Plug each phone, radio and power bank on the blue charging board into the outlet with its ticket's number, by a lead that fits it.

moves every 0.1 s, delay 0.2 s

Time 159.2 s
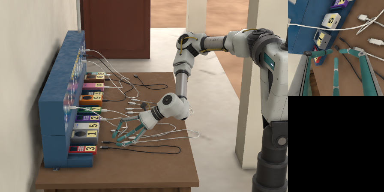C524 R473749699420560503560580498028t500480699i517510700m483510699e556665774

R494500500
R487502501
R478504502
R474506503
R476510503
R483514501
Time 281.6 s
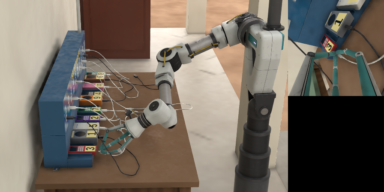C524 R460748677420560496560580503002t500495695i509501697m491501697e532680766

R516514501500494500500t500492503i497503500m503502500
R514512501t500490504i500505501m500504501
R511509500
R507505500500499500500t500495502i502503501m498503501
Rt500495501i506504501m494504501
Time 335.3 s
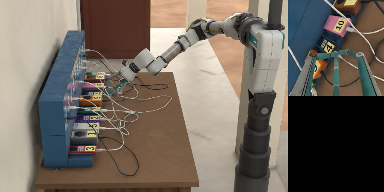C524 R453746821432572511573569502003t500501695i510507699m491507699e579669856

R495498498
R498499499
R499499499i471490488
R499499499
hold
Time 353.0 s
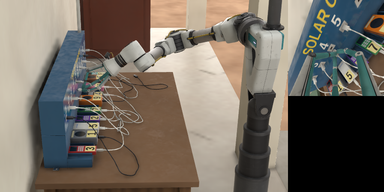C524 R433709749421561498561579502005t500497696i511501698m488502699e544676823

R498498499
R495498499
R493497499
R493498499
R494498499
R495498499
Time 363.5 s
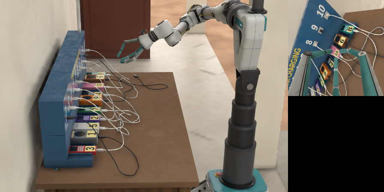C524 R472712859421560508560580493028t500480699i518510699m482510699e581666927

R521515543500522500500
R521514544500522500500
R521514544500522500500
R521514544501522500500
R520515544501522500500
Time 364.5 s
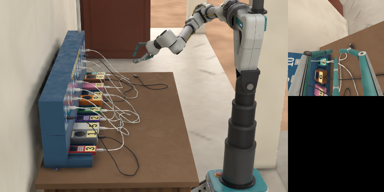C524 R492727902443560556543580458028t500480699i518510699m482510699e590666930

R496538523501517500500
R496533518500512500500
R497525513
R499514508
hold
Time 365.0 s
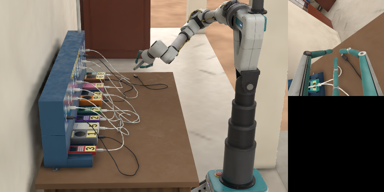C524 R493744916461560570529580448028t500480699i518510699m482510699e584674925

hold
hold
hold
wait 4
R499503494501499500500
R498508489501498500500
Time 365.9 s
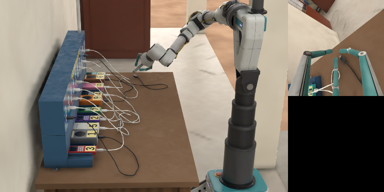C524 R492748918462560570528580447028t500480699i518510699m482510699e584675925

R497515486500498500500
R498518488500498500500
R499517492
R501512496
R501507498
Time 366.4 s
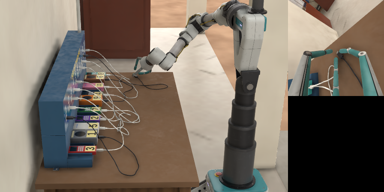C524 R491753914461560570530580448028t500480699i518510699m482510699e582679923

R501503499
R501501499
hold
hold
hold
Rm500501501
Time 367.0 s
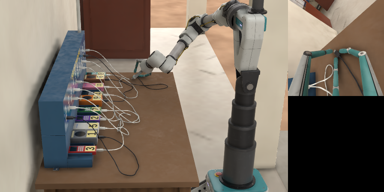C524 R491756914460560570530580448027t500480699i518509699m482509699e582681921

R501500499t500502500i498500500m502500501
Rt500501500m502500500
Rt500506499i492496498m507497498
Rt500511496i486493495m514494495
Rt500514496i484491494m516492494
Rt500509497
Rt500499501i491499498m509498498
R500500499t500501500i487498496m513497496
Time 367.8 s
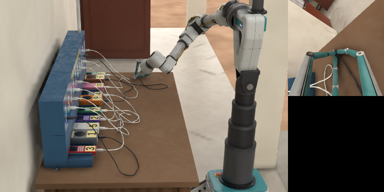C524 R491757914461560569530580448007t500494695i512502697m488503697e582681921

R501502499i486497495m514496495
R501502499
Rt500501499
hold
hold
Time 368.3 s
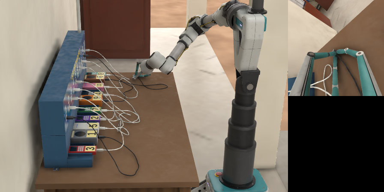C524 R491758914460560570530580448007t500495696i512502697m488503697e582682921

R501489499t500503499i484495494m516496494
R502477497i483495494m517495494
R503463492
R504455485500499500500
R505448478500495500500
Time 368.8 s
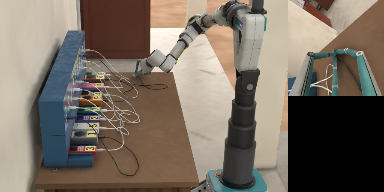C524 R491753913460560569530580448006t500495695i511501697m488502697e582680922

R506445471500490500500i483496494m518496494
R503449462500487500500e500484506
R496456455500485500500e493490500
R488467448501484500500e484500492
R482476444501484500500
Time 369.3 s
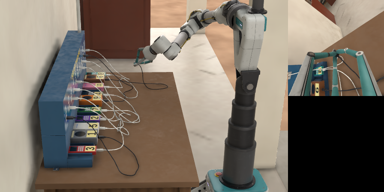C524 R492732901452560564536580452006t500495695i511501697m488502697e583674925

R480482442500484500500
R478484441500484500500
R478485441500484501500i482497494
R478485441500484501500
R477485442500483501500
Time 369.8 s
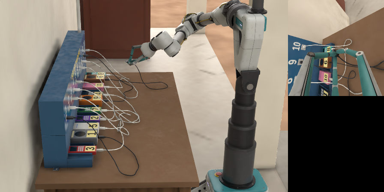C524 R482722876438560550547580462006t500495695i511501697m488502697e573677918

R477486442500483500500
R477486442500483500500
R478486442500484500500e475499478
R477485442500484500500m518496493
R477484442500484500500
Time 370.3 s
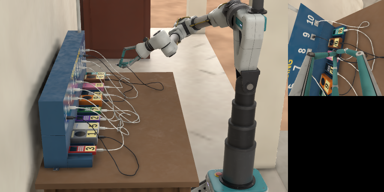C524 R470716849427560533555580475006t500495695i511502697m488502697e561681908

R477485442500483500500
R477485443499483501500
R475486444499483501500
R472487445499484500500
R465491449500485500500
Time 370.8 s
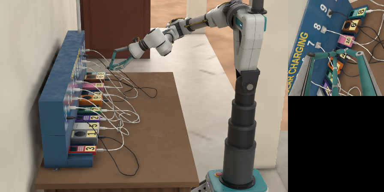C524 R459710822421560514559580490006t500495695i511502697m488502697e549680896

R458494455500486500500
R455498464500490501500
R456500472i481497493
R463501479
R472501485
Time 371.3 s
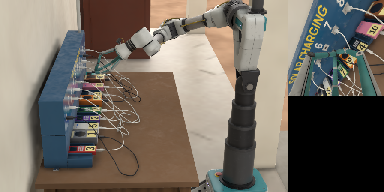C524 R441708801420561499560580502006t500495695i511502697m488502697e539677884

R485501492m519497493
hold
hold
hold
R501498499t500501500
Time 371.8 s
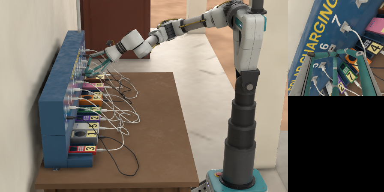C524 R431709796420560498560580502006t500496695i511502697m488503697e535676875

hold
R498499499i481498493
R495500500
R493500500
R493499499m518496493
R494498498
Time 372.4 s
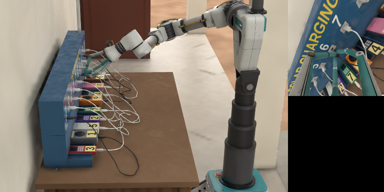C524 R430709797420560498560580502006t500495695i511502697m488503697e535676875

R495498498500500500500
R495498499
R495498499i481497493m519496493
Rm519495493
hold
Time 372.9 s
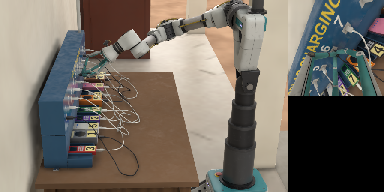C524 R427709796420560498560580502006t500496695i511503697m488504697e534676874

Ri481495493
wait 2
Rt500503499i477493491m523492491
R497499500500500499500i476493490m524492490
R495498500500500496500
R494496500500500495500t500503499
R495499500500501502500
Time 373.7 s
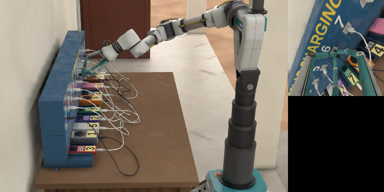C524 R427708796421561498561579502005t500497695i511503697m488504697e534675873

R498503500500501509500t500502499
R497503500500500504500i476492490m525492490
R495498500500500495500
R494497500500500498500
R496502500500500506500m525493490
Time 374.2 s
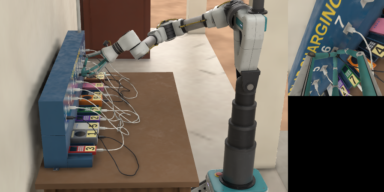C524 R426709796420560498560580502005t500498694i511503697m488504697e534676873

R496503500501500503500i477493491
R494499500501500495500i476492490
R494498500500500498500
R498501500500500507500
R498502500500500507500t500501500
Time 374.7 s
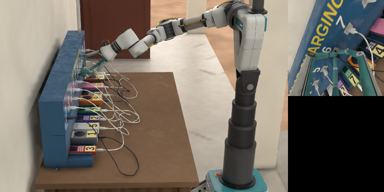C524 R425708796422562498562578502005t500498694i511503697m488504697e533675872

R497500500500500500500
R498498499
R500499500500501497500i475492490
R501500500
Ri475493490
